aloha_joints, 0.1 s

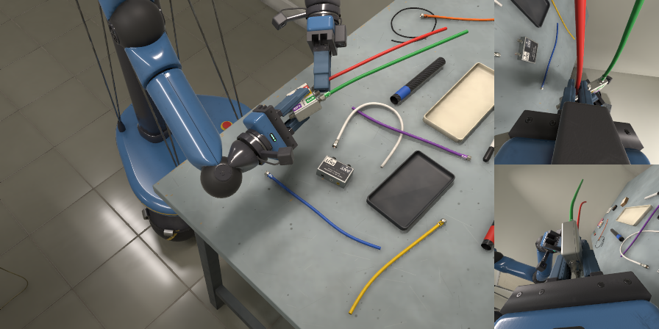R joints 20 28 41 93 -104 120, 571 -160 221, 14 98 13, 66 1 -75, 24. L joints -23 9 94 35 -52 36, 574 -105 221, 51 -72 -47, 6 -52 85, 10. Torso joints 775. Base. Camera 876 -720 932, -35 44 -83, 79 61 -1
[-0.403, 0.164, 1.648, 0.619, -0.902, 0.620, 0.11, 0.341, 0.495, 0.719, 1.627, -1.808, 2.090, 0.26, 0.775, 0.000, 0.000, 0.000]

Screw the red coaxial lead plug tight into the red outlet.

[-0.352, 0.142, 1.549, 0.993, -0.776, 0.159, 0.00, 0.340, 0.495, 0.710, 1.643, -1.813, 2.087, 0.01, 0.775, 0.000, 0.000, 0.000]
